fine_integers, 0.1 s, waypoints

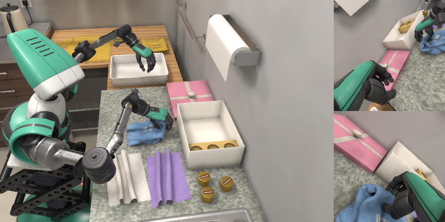R 597 -56 40, 18 0 -98, 98 0 18, 29, tips 15 25 124, 21 69 125, 4 67 125, -13 68 122, -28 70 110. L 548 251 169, 11 -8 -99, -81 57 -13, 16, tips 15 -31 125, 21 -62 126, 4 -62 126, -13 -63 122, -27 -65 110. Base. Camera 486 -964 890, 11 76 -64, 99 -14 0
59679,-5577,3980,21238,21291,2007,2857,1531,2452,12410,2092,6906,12521,384,6712,12502,-1300,6839,12224,-2831,6980,10968,54829,25112,16920,-14168,27309,-1809,1596,1525,-3122,12457,2096,-6189,12559,387,-6247,12564,-1287,-6253,12189,-2710,-6495,10956,0,0,0

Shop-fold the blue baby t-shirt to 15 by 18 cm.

59511,-5544,3934,21238,21293,2003,3159,1540,2362,12410,2064,6993,12515,390,7059,12500,-1220,7070,12117,-2759,7198,10896,54833,25154,16910,-14014,27408,-1796,1584,1450,-3131,12486,2094,-6163,12543,388,-6264,12571,-1289,-6247,12192,-2703,-6492,10957,4,-6,1
